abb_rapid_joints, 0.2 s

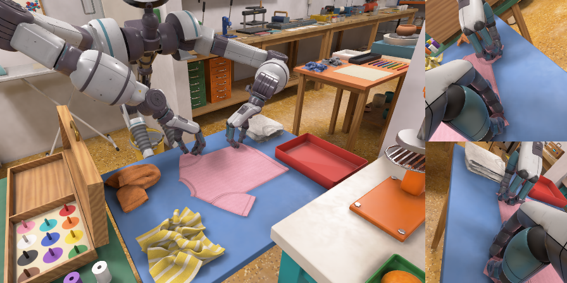R joints -28 139 35 131 46 -19 54, 554 -71 20, 0 0 -100, 50 87 0, 12, tips 22 43 152, 30 73 153, 6 78 154. L joints 90 53 -65 112 95 -66 -40, 620 121 19, 0 0 -100, 0 100 0, 7, tips 22 -47 151, 30 -73 153, 6 -75 153. Torso joints 364. Base. Camera 1353 -464 585, -73 46 -51, 55 83 -5
T_ROB_R: MoveAbsJ [-28.4,139.0,35.3,130.7,46.3,-19.1,54.3], vmax, fine, tool0;
T_ROB_R: g_MoveTo 12.2;
T_ROB_R: Set_thumb [21.6,43.1,151.8];
T_ROB_R: Set_index [29.6,73.4,153.1];
T_ROB_R: Set_middle [5.8,77.9,153.6];
T_ROB_L: MoveAbsJ [89.5,53.1,-64.9,112.4,94.7,-65.6,-39.7], vmax, fine, tool0;
T_ROB_L: g_MoveTo 6.9;
T_ROB_L: Set_thumb [21.8,-46.7,151.2];
T_ROB_L: Set_index [29.7,-72.9,153.0];
T_ROB_L: Set_middle [5.7,-75.1,152.8];
Set_torso [364.3];
Set_base [0.0,0.0,0.0];

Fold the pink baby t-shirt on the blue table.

T_ROB_R: MoveAbsJ [-28.7,139.2,35.2,130.4,46.2,-19.1,54.2], vmax, fine, tool0;
T_ROB_R: g_MoveTo 23.7;
T_ROB_R: Set_thumb [21.6,35.6,153.3];
T_ROB_R: Set_index [29.6,80.5,154.7];
T_ROB_R: Set_middle [5.8,80.9,154.5];
T_ROB_L: MoveAbsJ [89.4,53.0,-65.1,112.1,94.5,-65.6,-39.8], vmax, fine, tool0;
T_ROB_L: g_MoveTo 23.1;
T_ROB_L: Set_thumb [21.3,-35.5,153.2];
T_ROB_L: Set_index [29.7,-80.5,155.0];
T_ROB_L: Set_middle [5.7,-80.7,154.8];
Set_base [0.1,0.0,0.0];
